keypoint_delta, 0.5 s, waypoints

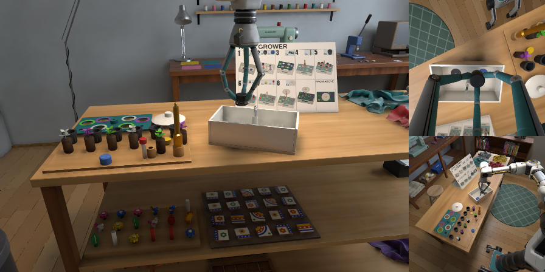R 107 243 826, -1 100 0, -67 -1 74, 30, tips 0 -20 198, 19 12 199, -19 11 199. Base. Camera 408, -1 41 91, 100 2 0

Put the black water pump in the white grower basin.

R601575506489500510516501494t500526491i461476481m538477481 B500500500
